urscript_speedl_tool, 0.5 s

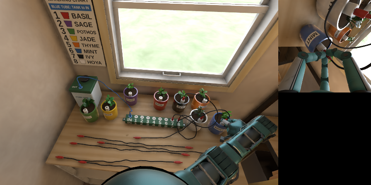R 487 671 373, 8 65 76, 2 -76 65, 3, tips 0 -5 146, 11 6 150, -9 5 150. Base. Head 6 48. Camera 818, 0 75 66, 100 0 0

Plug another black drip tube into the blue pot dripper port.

speedl(in_tool([-0.001, 0.007, -0.007, 0.00, 0.00, 0.00]), a=5)
rq_move(248)
set_thumb([0.000, -0.004, 0.001])
set_index([0.072, 0.039, 0.064])
set_middle([-0.070, 0.041, 0.066])
set_base([0.000, 0.000, 0.000])
set_head([0.00, 0.00])
